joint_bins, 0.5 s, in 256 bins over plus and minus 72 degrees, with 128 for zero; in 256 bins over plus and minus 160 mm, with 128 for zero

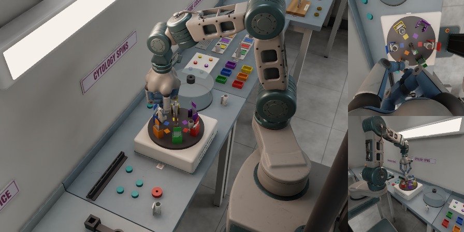R joints 60 -73 8 111 0 61 -118, 475 -65 208, 1 0 -100, -66 75 -1, 14, tips 0 -16 157, -23 0 96, 0 16 157, 16 0 128. Torso joints 588. Base. Camera 25 736 1055, 33 -64 -69, -89 -45 -1

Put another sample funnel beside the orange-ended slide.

128 129 132 129 127 123 122 0 128 128 128 128 128 128 128 128 128 128 128 128 128 128 128 128
